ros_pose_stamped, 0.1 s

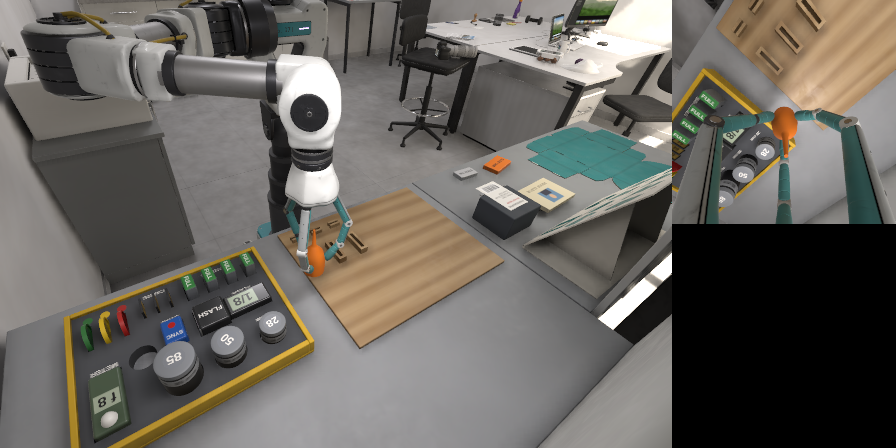R 596 -213 139, 1 1 -100, 96 27 1, 35, tips 0 -23 198, 21 13 199, -21 13 199. Base. Camera 979 -418 598, -63 41 -65, 51 86 5
pose: {position: {x: 0.5959, y: -0.2129, z: 0.1393}, orientation: {x: 0.604, y: 0.797, z: 0.007, w: 0.000}}
gripper: {position: 0.0355}
thumb: {thumb_x: 0.0000, thumb_y: -0.0231, thumb_z: 0.1984}
index: {index_x: 0.0209, index_y: 0.0127, index_z: 0.1992}
middle: {middle_x: -0.0213, middle_y: 0.0128, middle_z: 0.1990}
base: {forward: 0.0000, left: 0.0000, turn_left: 0.000}

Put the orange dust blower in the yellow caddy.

pose: {position: {x: 0.5901, y: -0.2957, z: 0.1490}, orientation: {x: 0.729, y: 0.684, z: 0.004, w: -0.004}}
gripper: {position: 0.0209}
thumb: {thumb_x: 0.0000, thumb_y: -0.0093, thumb_z: 0.1945}
index: {index_x: 0.0016, index_y: 0.0003, index_z: 0.1922}
middle: {middle_x: -0.0021, middle_y: 0.0008, middle_z: 0.1922}
base: {forward: -0.0001, left: -0.0002, turn_left: 0.000}
